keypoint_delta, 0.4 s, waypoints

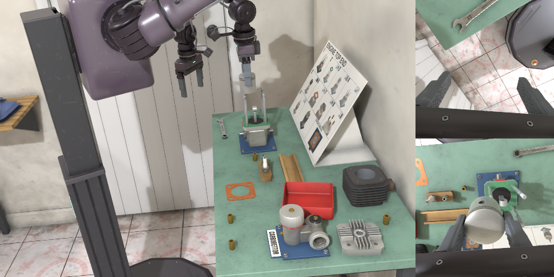R 66 501 1315, 0 100 -1, -1 1 100, 51. L -127 606 1548, 0 100 0, -56 0 -83, 95. Base. Camera 755, -5 47 88, 99 11 0

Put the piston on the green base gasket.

R518519543501501510502500491 L500500500
